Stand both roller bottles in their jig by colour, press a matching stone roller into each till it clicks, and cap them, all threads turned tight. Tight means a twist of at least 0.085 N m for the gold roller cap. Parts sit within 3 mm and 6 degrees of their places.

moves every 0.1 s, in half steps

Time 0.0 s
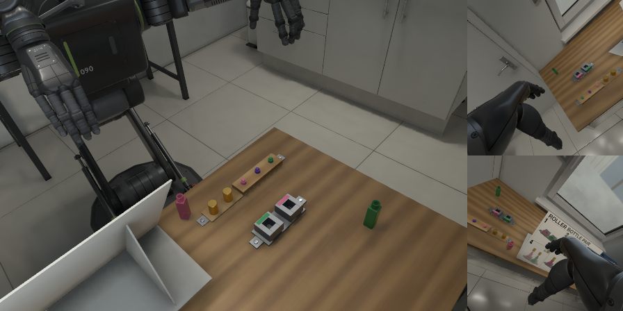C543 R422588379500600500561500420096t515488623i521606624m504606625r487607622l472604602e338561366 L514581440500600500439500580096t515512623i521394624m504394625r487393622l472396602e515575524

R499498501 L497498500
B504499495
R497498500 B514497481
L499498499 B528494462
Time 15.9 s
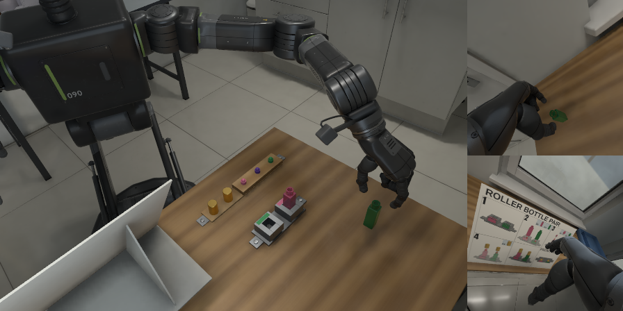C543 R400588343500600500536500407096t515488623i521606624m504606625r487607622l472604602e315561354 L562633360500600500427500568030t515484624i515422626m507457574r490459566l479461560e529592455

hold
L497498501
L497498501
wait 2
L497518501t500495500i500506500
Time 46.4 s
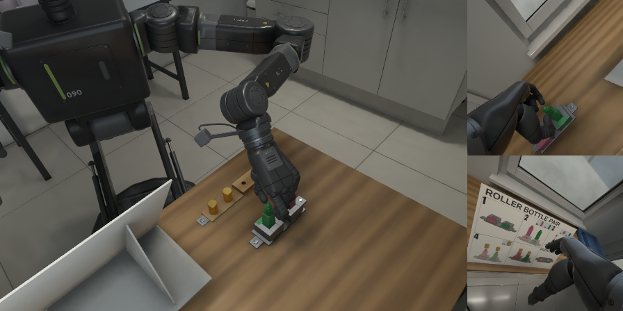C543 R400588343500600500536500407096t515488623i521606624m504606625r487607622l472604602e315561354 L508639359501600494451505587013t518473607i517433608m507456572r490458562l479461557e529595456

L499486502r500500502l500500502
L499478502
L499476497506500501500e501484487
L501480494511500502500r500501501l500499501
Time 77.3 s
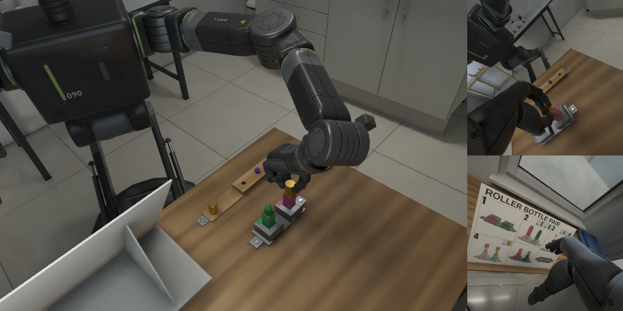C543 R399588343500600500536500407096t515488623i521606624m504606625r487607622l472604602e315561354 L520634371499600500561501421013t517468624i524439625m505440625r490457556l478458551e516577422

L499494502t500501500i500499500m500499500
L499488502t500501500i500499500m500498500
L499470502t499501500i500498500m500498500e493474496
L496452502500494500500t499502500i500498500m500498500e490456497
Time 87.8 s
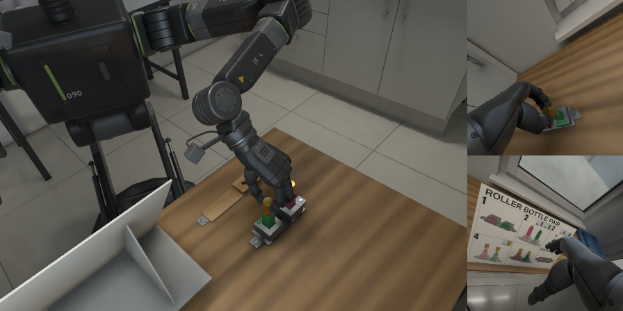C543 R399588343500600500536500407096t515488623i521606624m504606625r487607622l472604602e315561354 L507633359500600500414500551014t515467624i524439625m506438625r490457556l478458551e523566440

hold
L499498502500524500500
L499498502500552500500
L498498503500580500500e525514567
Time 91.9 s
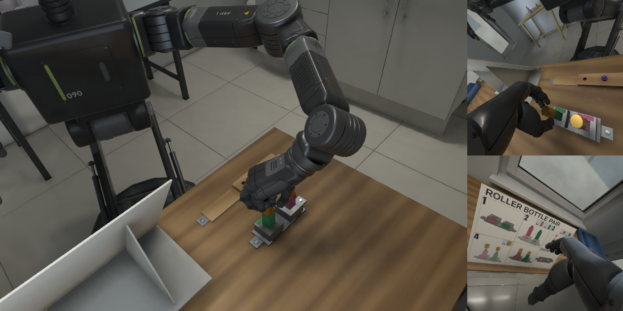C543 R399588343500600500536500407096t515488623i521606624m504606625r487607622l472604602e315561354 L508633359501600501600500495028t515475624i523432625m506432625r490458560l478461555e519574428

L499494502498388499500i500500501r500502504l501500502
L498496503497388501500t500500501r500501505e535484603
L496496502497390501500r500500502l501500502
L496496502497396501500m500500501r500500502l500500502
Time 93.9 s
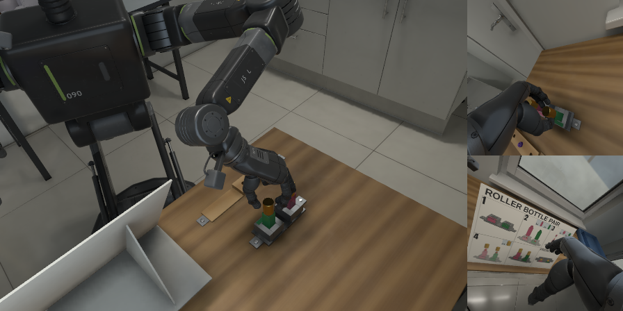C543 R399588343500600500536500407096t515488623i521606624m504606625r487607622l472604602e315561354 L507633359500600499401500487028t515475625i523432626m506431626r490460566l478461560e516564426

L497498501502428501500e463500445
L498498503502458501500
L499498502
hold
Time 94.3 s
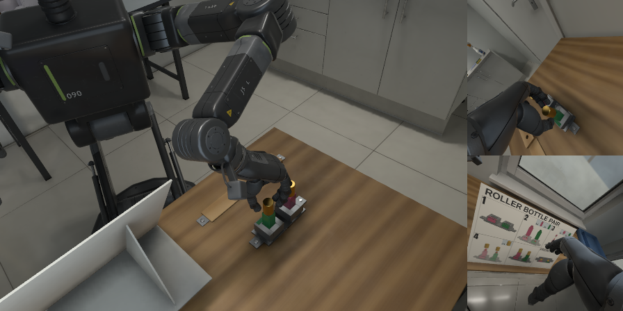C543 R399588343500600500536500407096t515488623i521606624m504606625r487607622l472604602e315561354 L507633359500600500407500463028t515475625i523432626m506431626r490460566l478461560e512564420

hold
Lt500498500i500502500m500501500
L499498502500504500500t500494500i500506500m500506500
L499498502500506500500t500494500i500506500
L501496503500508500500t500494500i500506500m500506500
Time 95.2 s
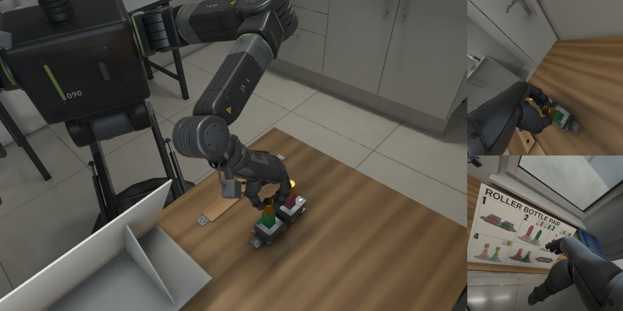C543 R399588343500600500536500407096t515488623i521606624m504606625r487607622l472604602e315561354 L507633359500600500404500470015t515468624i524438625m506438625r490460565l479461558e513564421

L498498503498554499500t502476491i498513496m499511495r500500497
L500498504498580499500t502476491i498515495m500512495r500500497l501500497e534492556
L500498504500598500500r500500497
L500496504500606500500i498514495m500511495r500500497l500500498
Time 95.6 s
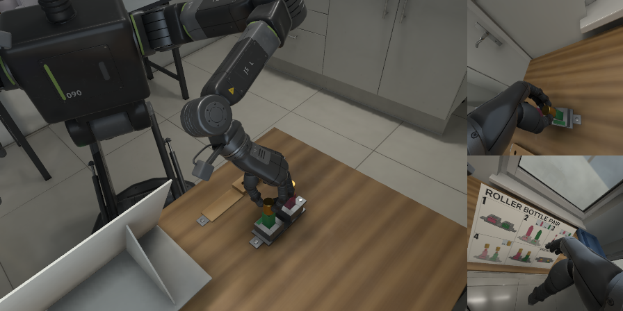C543 R399588343500600500536500407096t515488623i521606624m504606625r487607622l472604602e315561354 L507633359500600500404500529013t516467624i524439625m506439625r491460561l480461555e519563431

L500498504499608502500t501478492i498512496m500510496r500500497l500500498e542514593
L501498503499608502500t501480492m500509496l500499498
L501496503499608502500t501481493i497511496m500508496r500499498l500499498
L501496503497602501500t501482494i497510497m500508497e523528577
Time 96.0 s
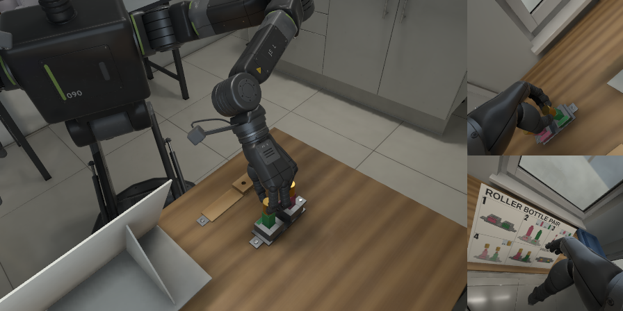C543 R400588343500600500536500407096t515488623i521606624m504606625r487607622l472604602e315561354 L507633359500600501449499586014t516467624i524438625m506438625r491460558l479460552e526566449

L501496503497594501500t500483494m500507497r499499499l500499499
L501498503499586502500r499499499
L502498501499580502500i499510496l500499499
L502498501499578502500
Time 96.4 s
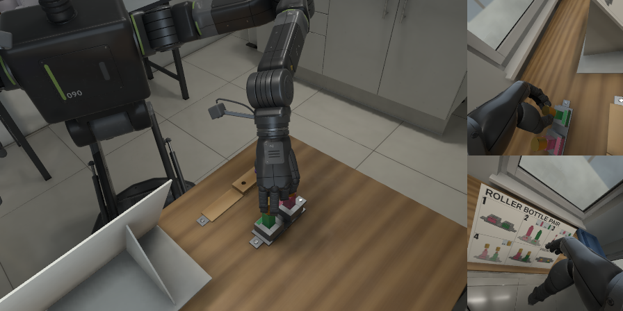C543 R400588343500600500536500407096t515488623i521606624m504606625r487607622l472604602e315561354 L507633359500600500506500600014t516467624i524438625m506438625r490459557l478459551e529571458

L502498501500578500500r500499499e505540496
L502496501500580500500t500482493i498511496m500508496e505554484
L502498501501584503500t500479492i498512496m499509496r500498499e502562466
L502498501501596503500t500478492
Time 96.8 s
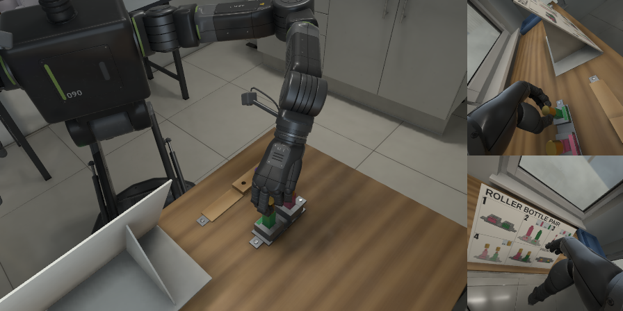C543 R400588343500600500536500407096t515488623i521606624m504606625r487607622l472604602e315561354 L508633359500600501552499586014t515467624i524438625m506438625r490458556l478459551e529580455

L500500500500604500500t501476491i498513496m499510496
L500496500498612499500
L497498501500612500500e466506395
L497498501500612500500t501478491
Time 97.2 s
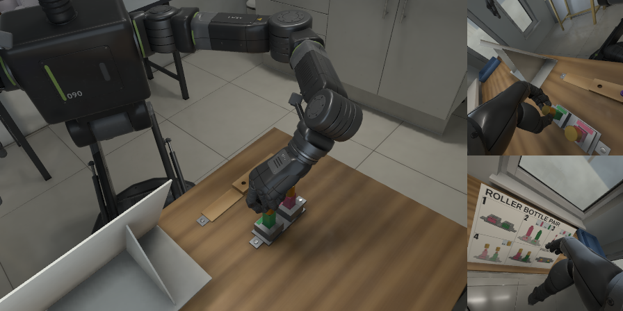C543 R400588343500600500536500407096t515488623i521606624m504606625r487607622l472604602e315561354 L508633359500600500598500520013t515466624i524438625m505438625r490457556l478459551e526584439

L498498499501608498500t501480492e447492391
L498498499501582498500
L500496500501556498500t500481493i497512496m501509497
L501498503501540498500t500481493m501508497
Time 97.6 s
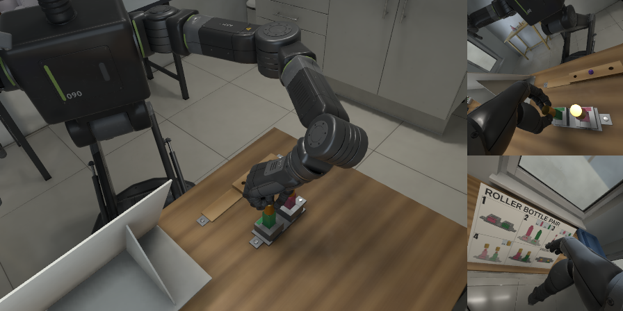C543 R399588343500600500536500407096t515488623i521606624m504606625r487607622l472604602e315561354 L508633359499600500595501468014t515467624i524438625m506438625r490457556l478459551e518584423

L499498502501538498500
L499498502499536497500t501482493i498511496
L497498501499538497500e477492469
L497498501500554500500e467484459
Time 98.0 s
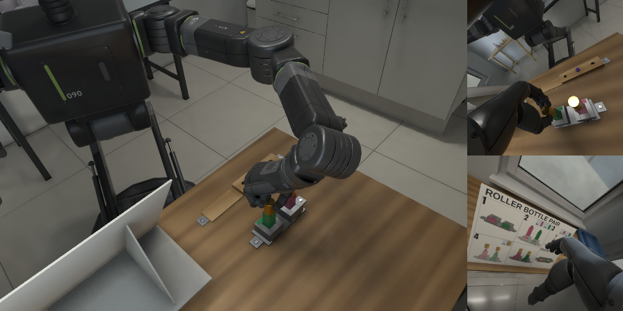C543 R399588343500600500536500407096t515488623i521606624m504606625r487607622l472604602e315561354 L508633359500600500583500444014t515467624i523439625m507438625r490457556l478459551e513583417

L497498501500572500500t501480493e456464450
L498498499501580498500t501478492i498512496m499509496e449452453
L498496499499574497500e457454462
L499496502500558500500
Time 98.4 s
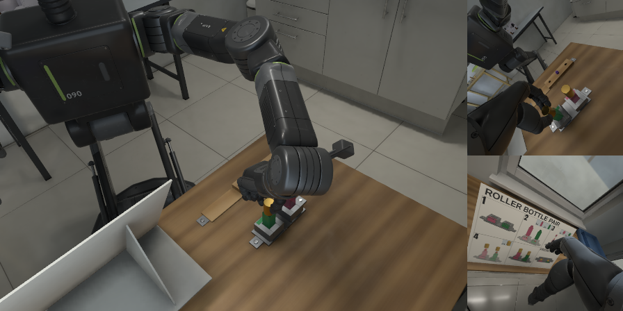C543 R399588343500600500536500407096t515488623i521606624m504606625r487607622l472604602e315561354 L508634358500600500550500413014t515467624i523438625m506438625r490457556l478459551e505575409

L499498502500532500500
L499498502
hold
hold
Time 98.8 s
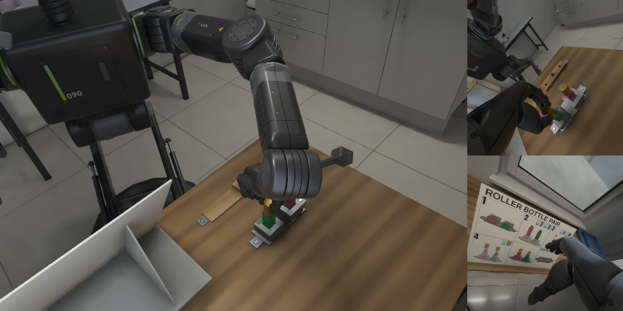C543 R399588343500600500536500407096t515488623i521606624m504606625r487607622l472604602e315561354 L508633358500600500537500407014t515467624i523438625m506438625r490457556l478459551e504574407

L501498503500496500500t500488496i499507498m500505498
L500498504500490500500t500499500i500501500m500501500e498496499
L500498504498472499500t500501500i500499500m500499500
L499496502498450499500t500501500i500498500m500498500
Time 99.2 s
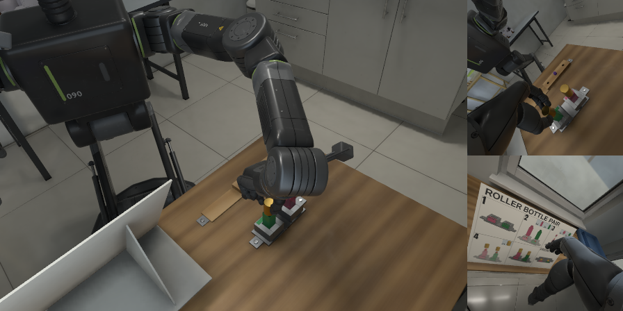C543 R399588343500600500536500407096t515488623i521606624m504606625r487607622l472604602e315561354 L508633358501600500549500413018t514470624i523437626m506437625r490457556l478459551e504573408

L501498503500426500500t500501500i500498500m500498500
L500498504499408502500t500502500i500497500m500498500e540504538
L501498505499398502500t500504500i500496500m500496500r500501502l500501502
L501496505500396500500t501504500r500502506l500502505
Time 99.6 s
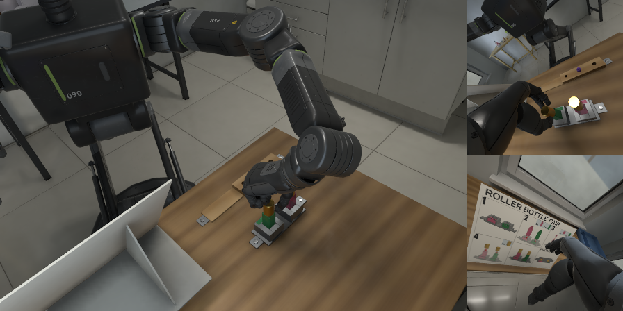C543 R399588343500600500536500407096t515488623i521606624m504606625r487607622l472604602e315561354 L508634359501600500591500458024t514472624i523433626m506433625r490457557l478459552e512574416

L500496504500398500500t501503500r500501504l500501504
L498496503498398499500r500503504
L498496503497396501500m501500500r500502504l501500502
L498496503497396501500
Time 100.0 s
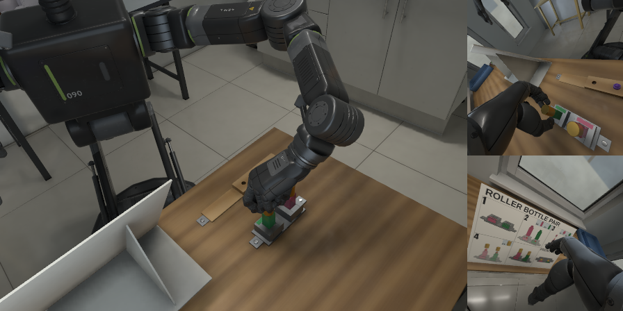C543 R400588343500600500536500407096t515488623i521606624m504606625r487607622l472604602e315561354 L508634359501600501598499518027t515474624i523432626m506432625r490460562l478460556e523573434

L498496503497396501500l500500502e531482596
L495496504498398499500r500500502l500500502e522486586
L495496501498404499500
L495498501497410501500r500499501
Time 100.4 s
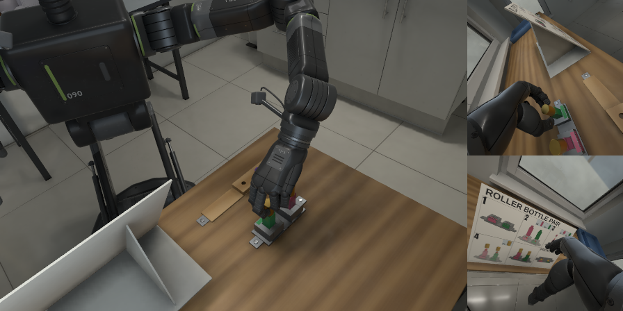C543 R400588343500600500536500407096t515488623i521606624m504606625r487607622l472604602e315561354 L508634360501600501564499577028t515474624i523432626m507432625r490461565l478460558e528571451

L496496500497416501500l500500501
L495496501499424502500
L495496501500430500500e495474509
L495498501500432500500e501500503
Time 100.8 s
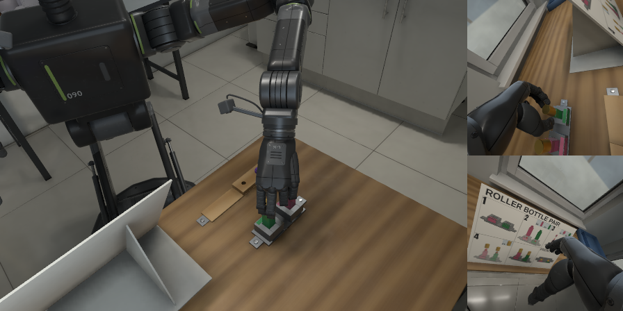C543 R400588343500600500536500407096t515488623i521606624m504606625r487607622l472604602e315561354 L508634360500600501516499599028t515474624i523432626m507432625r490460566l478460559e527565457

L497498501500428500500e503516495
L500496500500426500500e505528484
L500498500500416500500e504526467
L498496499498404499500
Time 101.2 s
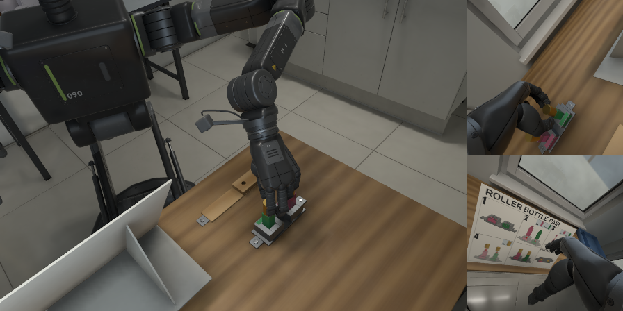C543 R400588343500600500536500407096t515488623i521606624m504606625r487607622l472604602e315561354 L508634360499600500458499591028t515474624i523432626m507432625r490460566l478460559e528570455

L497498498499398497500
L497498498501396498500e472476411
L497496498500396500500
L498496499502396501500
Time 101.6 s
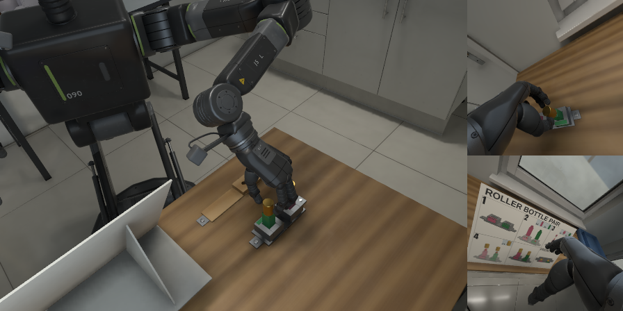C543 R399588343500600500536500407096t515488623i521606624m504606625r487607622l472604602e315561354 L507633359499600499409500541028t515474624i523432626m507432625r490460566l478460559e523567440

L497498501503396499500e454486406
L499500502503396499500e450484413
L499498502503410499500
L499498502503424499500
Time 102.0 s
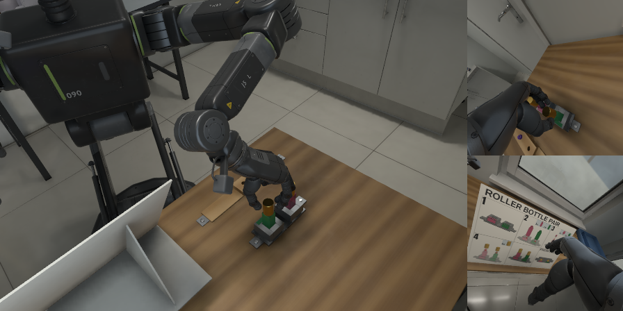C543 R399588343500600500536500407096t515488623i521606624m504606625r487607622l472604602e315561354 L507633359500600499401500483028t515474624i523432626m507432625r490460566l478460559e515565424

L499500502502454501500
L499498502500480500500
hold
hold
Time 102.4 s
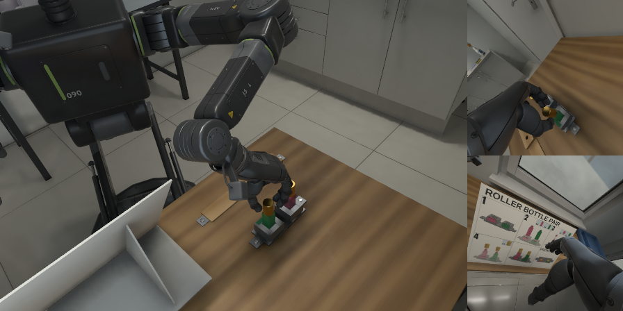C543 R399588343500600500536500407096t515488623i521606624m504606625r487607622l472604602e315561354 L507634359500600500407500463028t515474624i523432626m507432625r490460566l478460559e513566420

hold
L499498502500504500500t500496500i500505500m500505500
L500498500500506500500i500506500
L499498502500508500500t500496500i500506500m500505500
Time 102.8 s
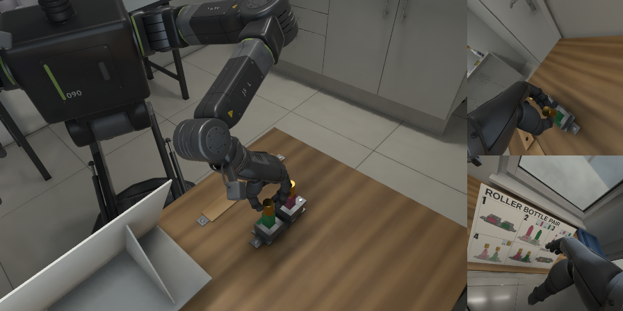C543 R399588343500600500536500407096t515488623i521606624m504606625r487607622l472604602e315561354 L507634359500600500406500465020t515471624i523437626m507436625r490460566l478460559e513566420

L499498502500508500500t500496500i500504500m500505500
L499498502500508500500
L501498503500510500500t500495499i500504499m499503499
L499498502500530500500t502482494i499510496m499507496r500500498l501500498e511490521
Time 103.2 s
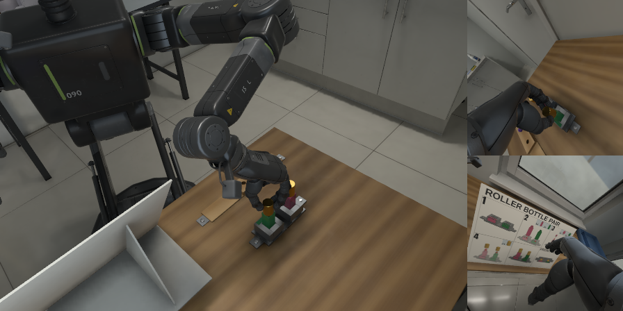C543 R399588343500600500536500407096t515488623i521606624m504606625r487607622l472604602e315561354 L507634359500600500404500472016t515470624i524439626m506439625r490460566l478460559e514566421

L499498502500556500500t503473489i498514494m499512494r500500497
L499496502500584500500t502476490i498512495m500510495r500500497l501500497
L500496504500604500500t502476491i497514495m500511495r500500497e544498581
L500498504499614502500t502476491m500512495r500500497l500500498
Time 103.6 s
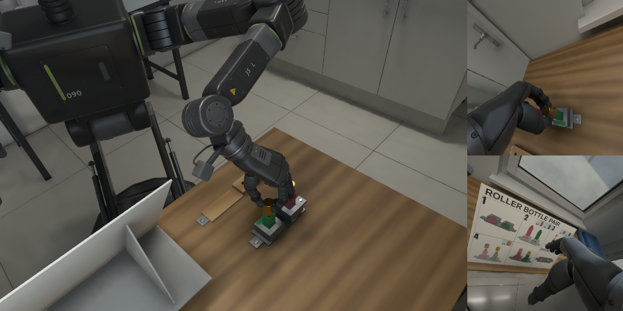C543 R399588343500600500536500407096t515488623i521606624m504606625r487607622l472604602e315561354 L507634359500600501405500532013t516468624i524440625m507440625r490460562l479460556e519565432

L500498504499616502500r500500497l500500498e543512603
L500498504497618501500t501477492i498513496m499511496r500500497l500499498
L498496503497616501500t501479493i498512496m499510496l500499498
L500498504497604501500t501481493i498511496m499509496r500499497l500499498
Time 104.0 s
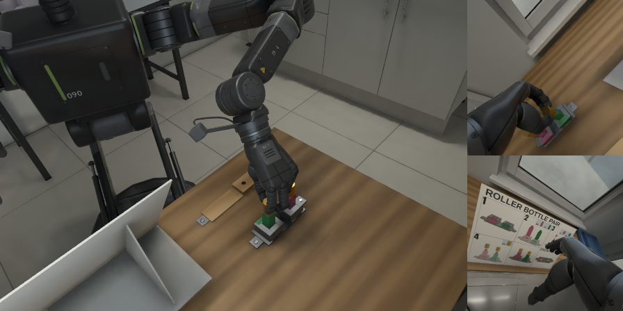C543 R400588343500600500536500407096t515488623i521606624m504606625r487607622l472604602e315561354 L507634359500600501448499586013t516468624i524440625m506440625r490460559l479459553e527569451

L501498503499592502500t501484495i498510497m500508497l500499498e513516548
L501498503499584502500t500486495i498508497m500506497
L500498500499580502500t500487496r499499499l500499499
L500498500499576502500t500488496
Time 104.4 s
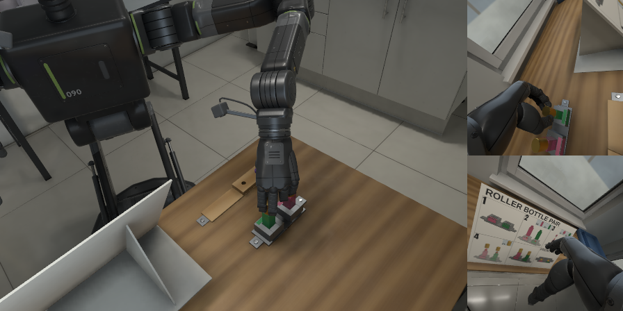C543 R399588343500600500536500407096t515488623i521606624m504606625r487607622l472604602e315561354 L507634359500600500512500599014t516469624i524440625m507440625r490458557l478458551e529572458

L502498501500576500500t500485496r500498499e505542489
L501498503500582500500t500482494i498509497m499507497e504558474
L501498503502590501500t501481494i498510497m499508497e500564458
L501498503501600503500
